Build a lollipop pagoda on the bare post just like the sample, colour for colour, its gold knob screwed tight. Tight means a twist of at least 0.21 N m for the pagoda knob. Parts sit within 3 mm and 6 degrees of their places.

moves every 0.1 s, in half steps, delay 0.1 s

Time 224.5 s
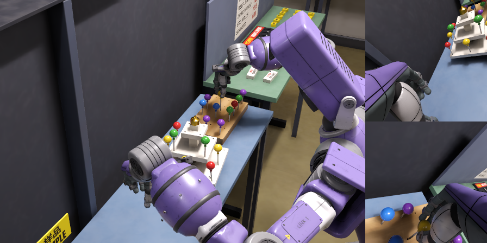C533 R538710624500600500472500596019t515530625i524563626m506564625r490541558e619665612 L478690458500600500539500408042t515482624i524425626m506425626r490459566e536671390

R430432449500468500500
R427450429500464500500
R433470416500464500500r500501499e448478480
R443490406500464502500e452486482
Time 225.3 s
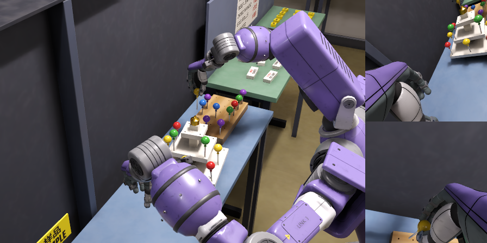C533 R516698590501600501429500571019t515530625i524563626m506564625r490543555e601658605 L478691457500600500539500408042t515482624i524425626m506425626r490459566e536671390

R519538395498468500500
R526538412498476500500
R524532437498484500500
R516520465
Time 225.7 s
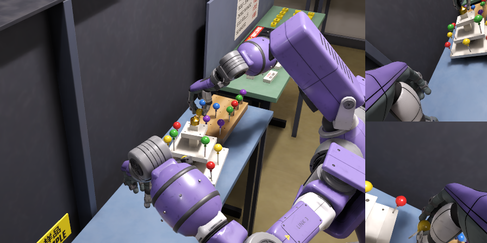C533 R519706570500600501417500555019t515530625i524563626m506564625r490543555e599661605 L478690457500600500539500408042t515482624i524425626m506425626r490459566e536671390

R506508487500496500500
hold
hold
R499494494
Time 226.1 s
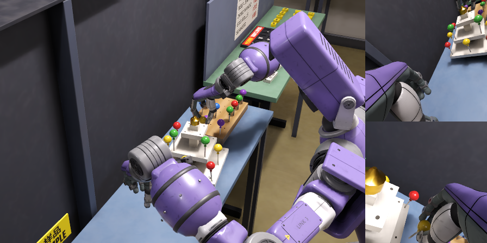C533 R521707567500600501415500553019t515530625i524563626m506564625r490543555e598661605 L478691457500600500539500408042t515482624i524425626m506425626r490459566e536671390

R498488486t502511497
R494490479
R492498475
R492510479
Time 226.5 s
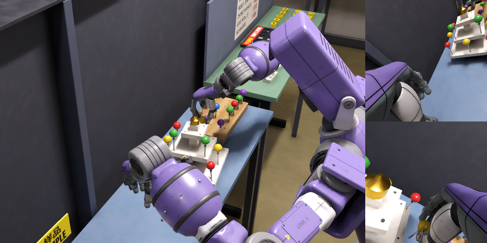C533 R520706564500600501415500553019t515530625i524563626m506564625r490543555e595660603 L478691457500600500539500408042t515482624i524425626m506425626r490459566e536671390

R495518485
R498518490e493500497
R499512492
R499508496
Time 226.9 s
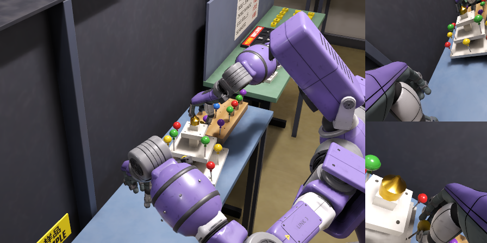C533 R519709561500600501415500553019t515530625i524563626m506564625r490543555e593660602 L478690458500600500539500408042t515482624i524425626m506425626r490459566e536671390

R500508498
R500508500
R500508500
R500506500
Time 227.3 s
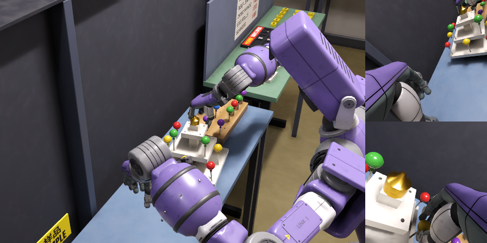C533 R519710561500600501415500553019t515530625i524563626m506564625r490543555e593661602 L478691457500600500539500408042t515482624i524425626m506425626r490459566e536671390

hold
hold
hold
R501504504498500502500
R501508508497500505500
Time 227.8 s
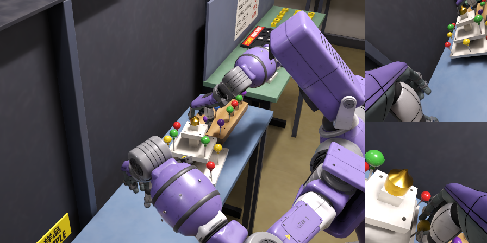C533 R519711561500600501415500553019t515530625i524563626m506564625r490543555e593662603 L478691457500600500539500408042t515482624i524425626m506425626r490459566e536671390

R501506508
hold
hold
hold
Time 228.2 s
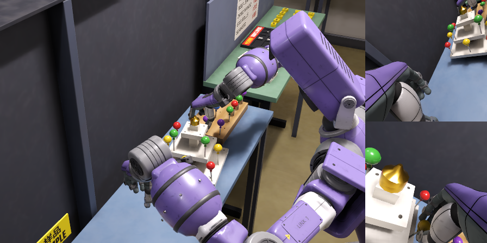C533 R519712562498600499415499553019t516530625i524563626m506564625r490543555e595663603 L478691457500600500539500408042t515482624i524425626m506425626r490459566e536671390

R500506500t501509497m500496499
R500508498t501508498i499495498m500497499r500500501
R500508498t501507498r500500502
Ri500496499
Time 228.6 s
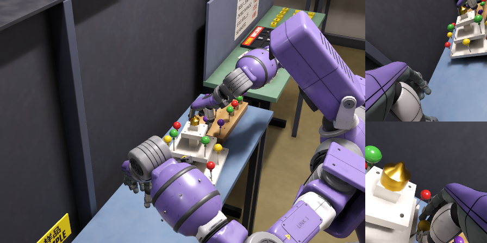C533 R519713562498600499415499553019t515530625i524563625m506564625r490543556e594663603 L478691457500600500539500408042t515482624i524425626m506425626r490459566e536671390

Rr500499502
Rt500507499m500498500r500499502
Rt500506499i499496499
hold
Rr500500501
hold
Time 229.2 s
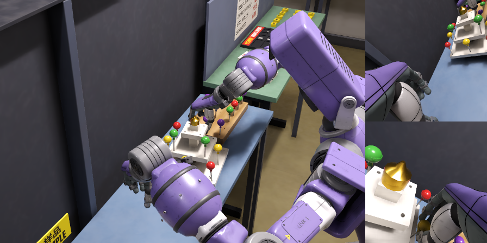C533 R519713562498600499415499553019t515530625i524563626m506565625r490542560e594663603 L478691457500600500539500408042t515482624i524425626m506425626r490459566e536671390

Rt500505499i499497499m500498499
Rt500502500i500499500m500499500
Rt500499500i500501500m500501500r500500499
Rt500499500i500502500m500502500
Rt500498500i500502500m500502500
Rt500498500i500503500m500503500
Rt500495500i500506500m500505500r500500501
Rm500503500r500499504
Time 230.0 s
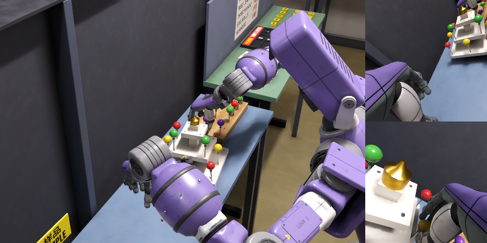C533 R519713562498600499415499553025t515527625i524566626m506568626r490542559e594663603 L478691457500600500539500408042t515482624i524425626m506425626r490459566e536671390

Ri500503500r500499505
Rr500499505
Rr500499504
Rt500500499i499499500
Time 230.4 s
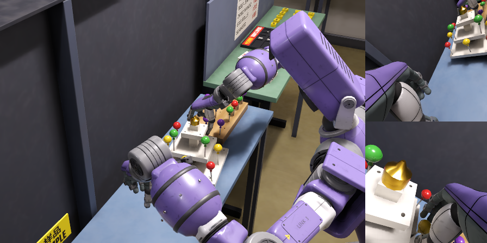C533 R519713562498600499415499553032t515523625i524570626m506570626r490541564e594663603 L478691457500600500539500408042t515482624i524425626m506425626r490459566e536671390

hold
hold
hold
R500492500
R500484500
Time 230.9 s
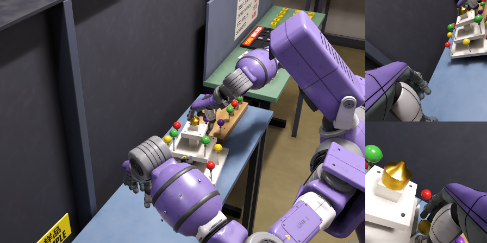C533 R519713562498600499415499553032t515523624i523569626m506570626r490540566e594663603 L478691457500600500539500408042t515482624i524425626m506425626r490459566e536671390

R500468502
R503460508
R517470528
R533488551e557496525
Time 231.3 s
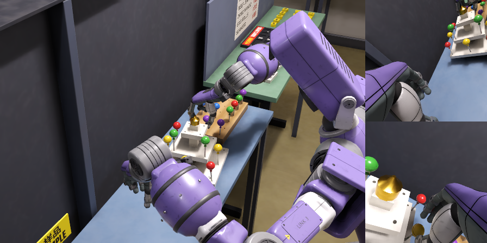C533 R520706564498600499415499553032t515523624i523569626m506570626r490540566e597661604 L478691457500600500539500408042t515482624i524425626m506425626r490459566e536671390

R549500571
R555506584t500502501i500499500m500498500
R556510588t500502500i500497499m500498499
R554508588500500498500t500504499i500497499m500497499r500501498
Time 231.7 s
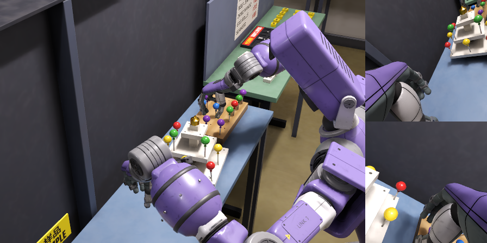C533 R531707580498600499415499553029t515524625i523568626m506569625r490540566e615664611 L478691457500600500539500408042t515482624i524425626m506425626r490459566e536671390

R554506590t500501500i501500500m500499500r500501500
R552504591502502498500i500501500r500500501
R552502591m500501500e581512500
R552502591m500501500
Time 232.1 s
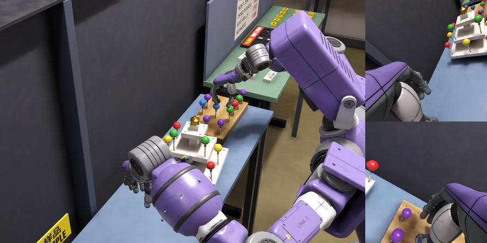C533 R542708599499600500415499553028t515526624i524568625m506568625r490540566e634669613 L478691457500600500539500408042t515482624i524425626m506425626r490459566e536671390

R552506593
R552516589500500498500
R540530568
R528540548
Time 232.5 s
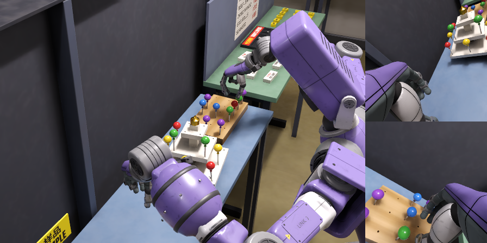C533 R552711616500600499415500553028t515525625i523568625m506568625r490540566e647673612 L478691458500600500539500408042t515482624i524425626m506425626r490459566e536671390

R514530524
hold
hold
hold
R500512498
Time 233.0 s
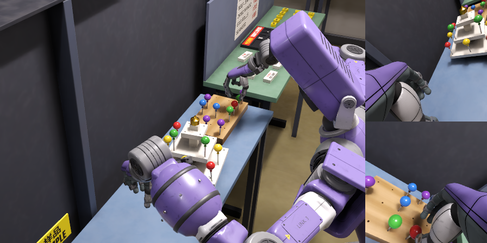C533 R554715619500600499415500553028t515525625i523568625m506569625r490540566e650675611 L478691457500600500539500408042t515482624i524425626m506425626r490459566e536671390

R500522498502500500500
R500530498
R500530498
R500526500
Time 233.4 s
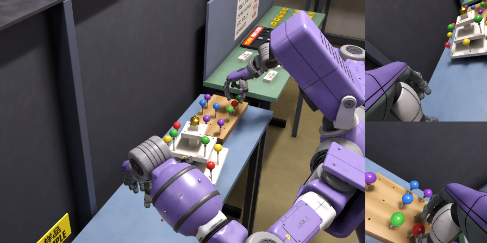C533 R554720619500600500415500553028t515525625i523568625m506569625r490540566e650676611 L478691457500600500539500408042t515482624i524425626m506425626r490459566e536671390

R500516500t500503500i500498500m500498500
R500510500t500506500i500496500m500495500
hold
Rt500505500i500496500m500495500
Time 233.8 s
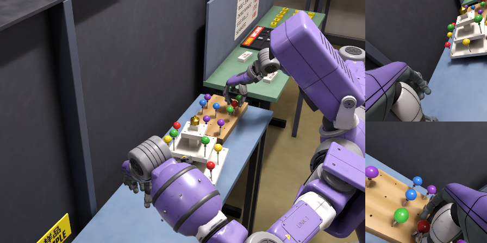C533 R554723619500600500415500553022t515529625i523566625m506566625r490540566e650676611 L478691457500600500539500408042t515482624i524425626m506425626r490459566e536671390

Rt500502499i501500500m500499500
Rt500506498i500499500m500498499r500500498
Rt501510497i499497499m500496498r500500497
Ri499496499
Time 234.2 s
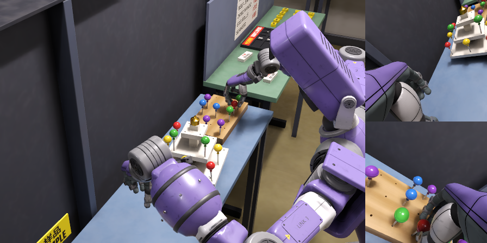C533 R554723619500600500415500553020t515530624i524565625m506565626r490540565e650676611 L478691457500600500539500408042t515482624i524425626m506425626r490459566e536671390

Ri499495499m500495498r500500497
Rt500508498r500500497
Rr500500497
R500496500r500500497
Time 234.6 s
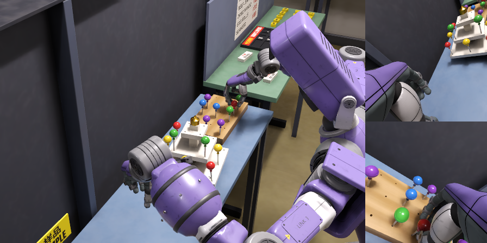C533 R554723619500600500415500553019t515531624i524564625m506565625r490540561e650676611 L478691457500600500539500408042t515482624i524425626m506425626r490459566e536671390

R500474500
R499448496500502500500r500501497
R502430477500508500500
R506434452500514500500
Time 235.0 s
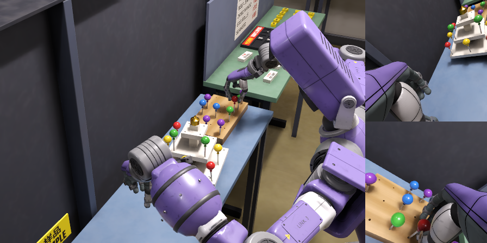C533 R554714617500600500417500555019t515531624i524564625m506565625r490541558e649675611 L478691458500600500539500408042t515482624i524425626m506425626r490459566e536671390

R503458422500520500500t501508498r500501498
R495484399500526498500e450474506
R480500392500528498500
R468502394500530500500r499501499
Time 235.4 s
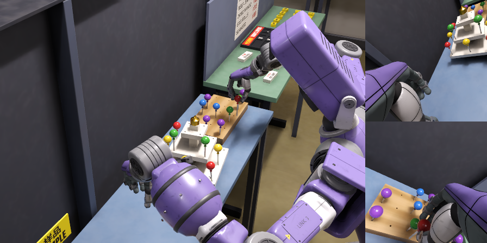C533 R553708599500600500427500569019t515531624i524564625m506565625r490542556e640670613 L478691457500600500539500408042t515482624i524425626m506425626r490459566e536671390

R461502391500530500500
R460500393500530498500e359456483
R459496391498528498500e354456466
R462492397498526500500e371452455
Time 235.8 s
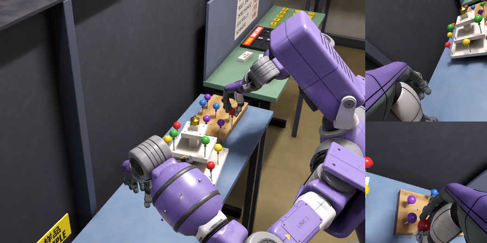C533 R545708577500600500443500582019t515531624i524564625m506565625r489543555e612662610 L478691457500600500539500408042t515482624i524425626m506425626r490459566e536671390

R470494406500520500500e390450448
R480496428500514500500e421464455
R491498459e457484473
R497500484e486492490
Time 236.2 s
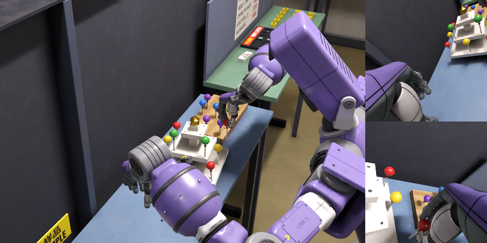C533 R540707561500600500453500588019t515531624i524564625m506564625r489543555e594654601 L478690457500600500539500408042t515482624i524425626m506425626r490459566e536671390

Re500498498
hold
R498498500
R497492494
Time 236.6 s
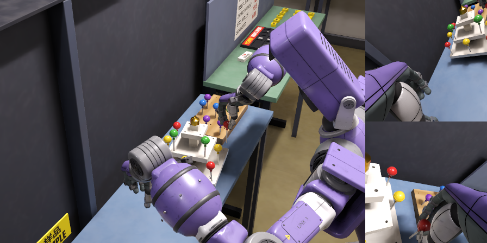C533 R540707561500600500453500588019t515531624i524564625m506565625r489543555e594654601 L478691457500600500539500408042t515482624i524425626m506425626r490459566e536671390

R496490487
R493494481
R490502477e481482481
R493512481e485480482
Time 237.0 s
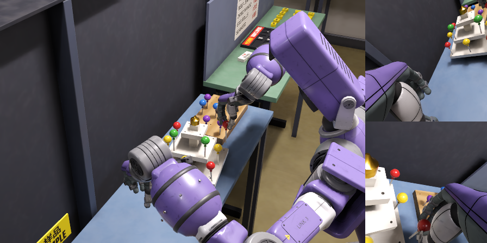C533 R539706557500600500453500588019t515531624i524564625m506565625r489543555e591652598 L478691457500600500539500408042t515482624i524425626m506425626r490459566e536671390

R496516487e487488486
R496516490
R497510492
R499508494
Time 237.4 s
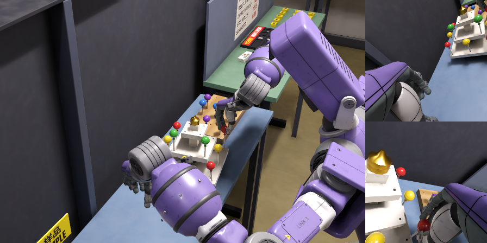C533 R538709555500600500453500588019t515531624i524564625m506565625r489543555e589651596 L478691457500600500539500408042t515482624i524425626m506425626r490459566e536671390

R500508498
R500510500
R500510500
hold
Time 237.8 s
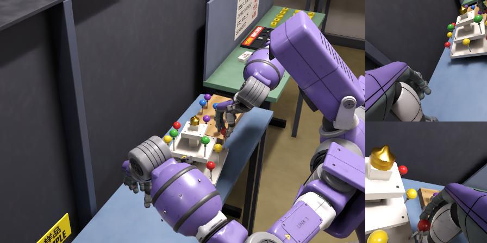C533 R538711555500600500453500588019t515531624i524564625m506565625r489543555e588652596 L478691457500600500539500408042t515482624i524425626m506425626r490459566e536671390

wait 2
Rt502508498i499495498
R502502502501500504500
R505508505502500510500
R507508505500500510500
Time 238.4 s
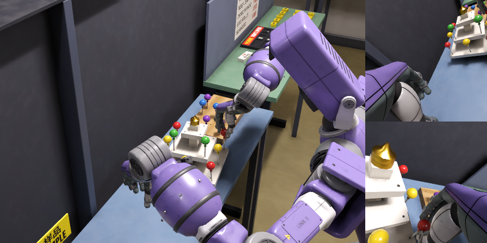C533 R538712555498600500453499588019t516530624i523564625m506564625r489543555e589652597 L478691457500600500539500408042t515482624i524425626m506425626r490459566e536671390

R505504503499500506500
Rt500505499
Rt499504499i500500501
hold
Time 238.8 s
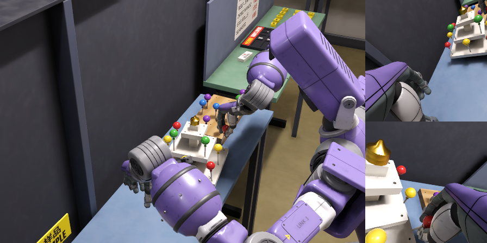C533 R539712556494600500453497588008t517538623i523560624m506560624r489543555e590653598 L478691457500600500539500408042t515482624i524425626m506425626r490459566e536671390

R500504500t498498502i501501502m500498502r501497511
R500508500t499498502i501498501
R500508500t499500501i501496500m500497501
Rt500503501i500494500m500495500
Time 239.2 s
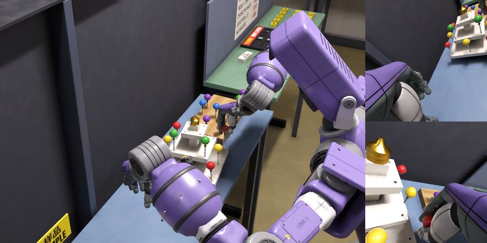C533 R539713556494600500453497588009t515536624i524560626m506559626r490540565e590654598 L478691457500600500539500408042t515482624i524425626m506425626r490459566e536671390

Rt500504500i500494500m500494500
Rt500499500i500494500m500499500
Rt500502499i500498499m500499499
Rt500506498i499498499m500498498r500501498
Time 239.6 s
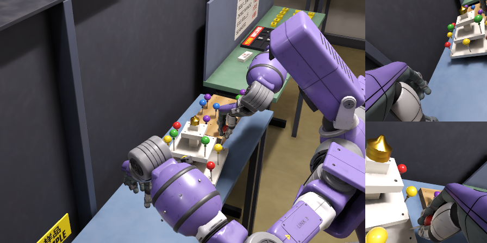C533 R539714556494600500453497588002t515538625i524553626m506555626r490540566e590654598 L478691457500600500539500408042t515482624i524425626m506425626r490459566e536671390

Rt500506499m500497499r500500497
hold
Rr500500497
R500500500502500498500i500499499
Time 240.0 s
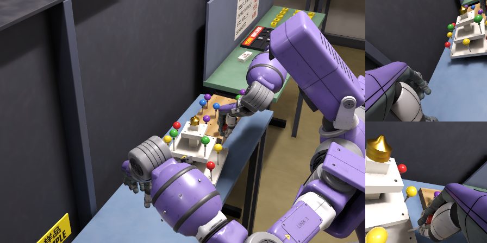C533 R539714556494600500453497588000t515542624i523553625m506553625r490540563e590654598 L478691457500600500539500408042t515482624i524425626m506425626r490459566e536671390

R500500498503500495500i500498499m500498499r500501498
R500500498505500491500
R499500496506500485500i500499500
R499500496507500483500e480484479
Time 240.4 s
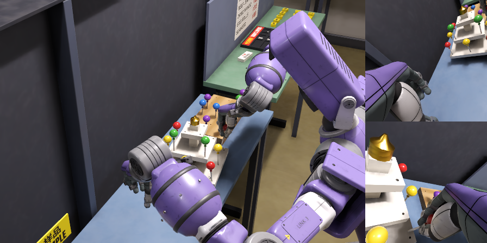C533 R539714555499600502453497588000t515542624i523552624m506553625r490541561e587653596 L478691457500600500539500408042t515482624i524425626m506425626r490459566e536671390

R499502494507500483500m500499500
R499504494506500485500e481480475
R499506496506500485500
R500504498506500487500t500502499e486484480
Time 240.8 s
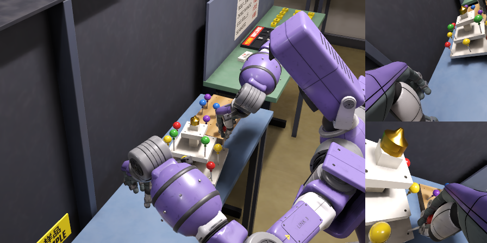C533 R539714554511599507452499588000t515542624i523552625m506553625r490541561e583649591 L478691457500600500539500408042t515482624i524425626m506425626r490459566e536671390

R500504498505500491500
hold
R500500500500500498500
hold
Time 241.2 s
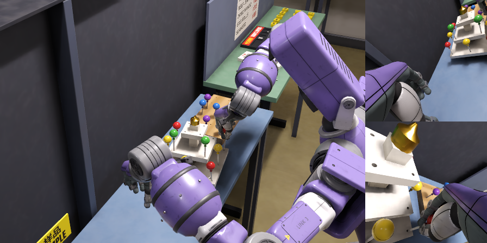C533 R539715554516598510452499588000t515543623i523552625m506553625r490541561e582648589 L478691457500600500539500408042t515482624i524425626m506425626r490459566e536671390

hold
hold
R498502500
R498504502
R501506504
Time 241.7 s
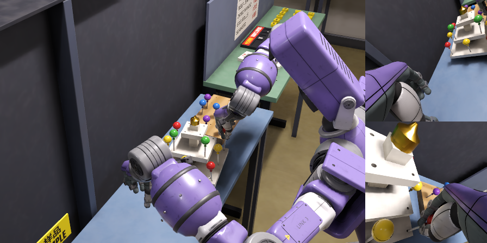C533 R539715554517598509452500588000t515543623i523552625m506553625r490541561e582649589 L478691457500600500539500408042t515482624i524425626m506425626r490459566e536671390

R500508502
R500508500
R500506500
R500506500
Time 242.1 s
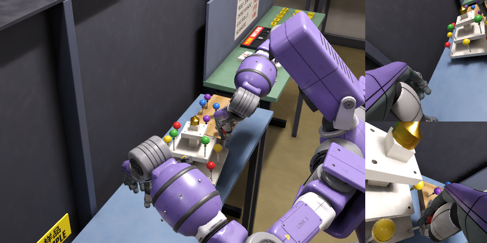C533 R539717555517598509452500588000t515543623i523552625m506553625r490541561e581649590 L478691457500600500539500408042t515482624i524425626m506425626r490459566e536671390

R500508500
R500508500
hold
hold
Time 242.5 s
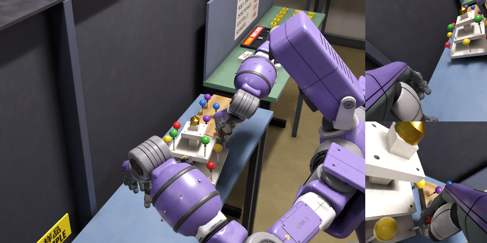C533 R539718555517598509452500588000t515543623i523552625m506553625r490541561e581650590 L478691457500600500539500408042t515482624i524425626m506425626r490459566e536671390

hold
R498502500502500498500
R496506499503500495500
R495508497505500493500
R497508496505500493500
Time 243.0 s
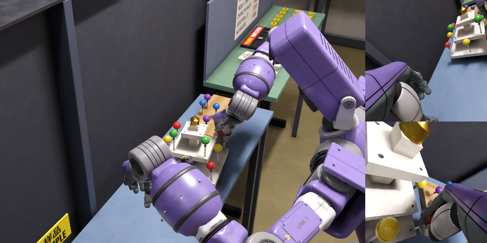C533 R539719555520597511452499588000t515543623i523552625m506553625r490541561e579651588 L478691457500600500539500408042t515482624i524425626m506425626r490459566e536671390

hold
R500502500
hold
hold
